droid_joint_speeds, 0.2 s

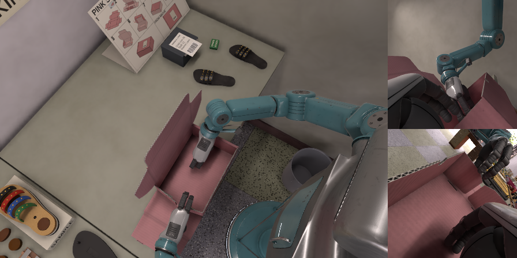R joints 47 23 -48 92 67 -73 -50, 470 -47 818, 10 1 -100, -5 100 0, 32, tips 16 23 125, 21 70 125, 4 70 125. L joints 10 27 -6 105 100 -68 -71, 416 125 876, 16 -65 -75, -19 72 -67, 39, tips 16 -20 124, 21 -74 125, 4 -74 126. Torso joints 286. Base. Camera 318 219 1818, 22 -32 -92, -85 -53 -1

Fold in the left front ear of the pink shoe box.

[0.00, 0.00, 0.00, 0.00, 0.00, 0.00, 0.00, 0.61, 0.000, 0.000, 0.000, 0.000, 0.000, 0.000, 0.000, 0.000, 0.000, 0.30, -0.22, -0.44, -0.09, -0.21, -0.03, 0.24, 0.59, -0.006, 0.000, 0.001, 0.000, 0.000, 0.000, 0.000, 0.000, 0.000, 0.000, 0.000, 0.000, 0.00]
